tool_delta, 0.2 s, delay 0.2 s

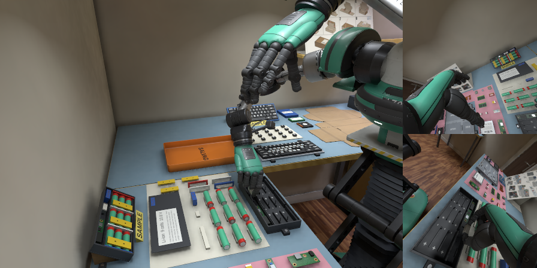R 144 485 654, -1 100 3, 21 3 -98, 15, tips 15 27 124, 15 68 125, 6 45 65, -10 42 58, -22 41 52. L 126 122 458, 0 100 0, 90 0 44, 96, tips 15 12 123, 21 -106 124, 4 -106 125, -13 -107 122, -28 -104 102. Base. Camera 531, -1 41 91, 100 3 0

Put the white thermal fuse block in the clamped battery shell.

R499499506502505501485t501507499i501494499m500499501r500500500l500500500 L500500500 B500500500
